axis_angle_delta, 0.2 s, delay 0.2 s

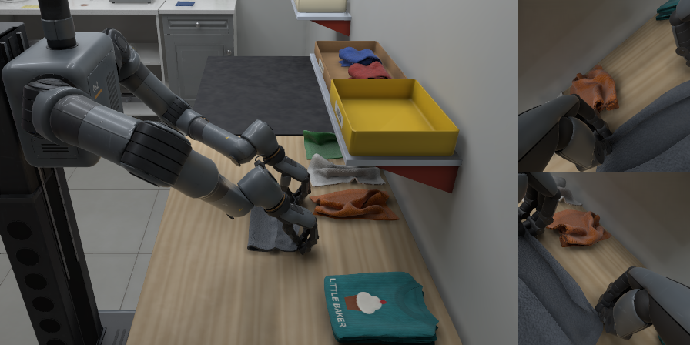R 590 -132 19, -1 -1 -100, 99 16 -1, 0, tips 17 52 118, 24 56 124, 6 60 125, -13 53 121. L 597 63 18, -1 0 -100, -100 3 1, 0, tips 17 -42 121, 25 -58 125, 6 -57 124, -13 -53 121. Base. Camera 477 -1061 782, 1 86 -51, 100 -1 0

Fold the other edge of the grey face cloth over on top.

right position: -1.5 0.0 2.1; rotation: 0.01 -1.00 0.00 7.2; thumb: 0.4 2.0 -1.2; index: -0.2 -2.0 -0.9; middle: 0.0 -1.2 -0.6; ring: 0.0 0.0 0.0
left position: -1.3 0.1 2.1; rotation: 0.07 -0.92 -0.38 7.1; thumb: 0.4 -2.9 -1.6; index: -0.2 2.1 -0.9; middle: 0.0 0.9 -0.4; ring: 0.0 0.1 0.0
base: 0.0 0.0 0.0
